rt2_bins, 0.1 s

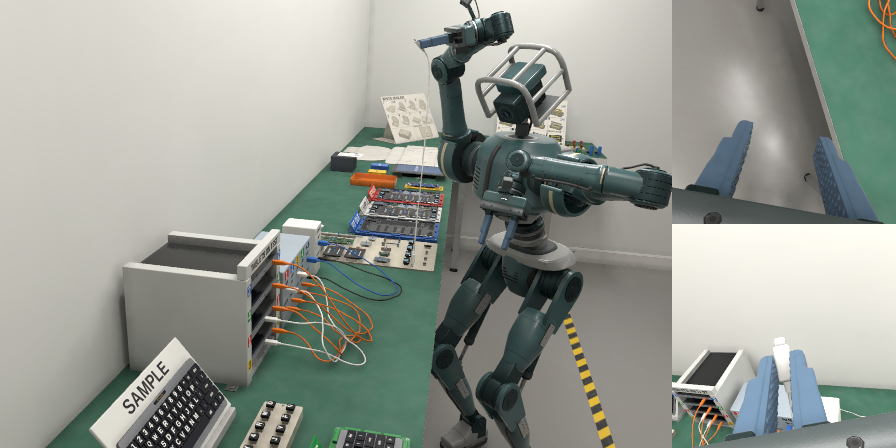R 420 -33 1482, 86 -44 -24, -45 -89 1, 11. L 412 272 1028, 47 15 -87, 30 -95 0, 50. Base. Camera 1565 1257 1544, -54 -78 -31, -83 56 4

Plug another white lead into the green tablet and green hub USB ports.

0 125 134 128 128 128 128 255 128 128 128 128 128 128 140 128 128 128
